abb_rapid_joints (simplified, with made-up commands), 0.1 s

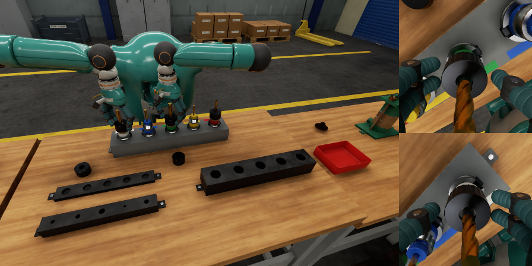R joints 125 79 -80 133 -67 85 33, 354 -171 123, -1 0 -100, -67 -74 0, 54, tips 0 -36 146, 12 35 147, -12 35 147. L joints 122 45 -70 118 -73 92 -28, 352 7 123, -1 0 -100, -64 -77 0, 54, tips 0 36 145, 12 -34 146, -12 -35 147. Torso joints 408. Base. Camera 969 -61 549, -74 22 -63, 26 96 3
T_ROB_R: MoveAbsJ [125.5,79.1,-80.0,133.3,-67.5,85.4,32.6], v10, fine, tool0;
T_ROB_R: g_MoveTo 54.3;
T_ROB_R: Set_thumb [0.0,-36.2,145.6];
T_ROB_R: Set_index [11.5,35.1,146.8];
T_ROB_R: Set_middle [-11.5,35.5,146.9];
T_ROB_L: MoveAbsJ [122.1,44.9,-69.6,118.1,-72.8,91.8,-28.4], v10, fine, tool0;
T_ROB_L: g_MoveTo 53.6;
T_ROB_L: Set_thumb [0.0,36.2,145.0];
T_ROB_L: Set_index [11.5,-34.3,146.4];
T_ROB_L: Set_middle [-11.5,-34.7,146.8];
Set_torso [408.3];
Set_base [0.0,0.0,0.0];

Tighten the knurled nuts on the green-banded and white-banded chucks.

T_ROB_R: MoveAbsJ [122.4,78.9,-76.2,133.3,-67.6,86.9,7.9], v200, fine, tool0;
T_ROB_R: g_MoveTo 54.4;
T_ROB_R: Set_thumb [0.0,-35.4,145.8];
T_ROB_R: Set_index [11.5,35.2,146.8];
T_ROB_R: Set_middle [-11.5,36.4,147.0];
T_ROB_L: MoveAbsJ [123.7,45.6,-71.5,118.1,-72.0,90.0,-3.6], v80, fine, tool0;
T_ROB_L: g_MoveTo 54.1;
T_ROB_L: Set_thumb [0.0,36.4,145.0];
T_ROB_L: Set_index [11.5,-34.7,146.5];
T_ROB_L: Set_middle [-11.5,-35.1,146.9];
Set_base [-0.1,0.2,0.0];
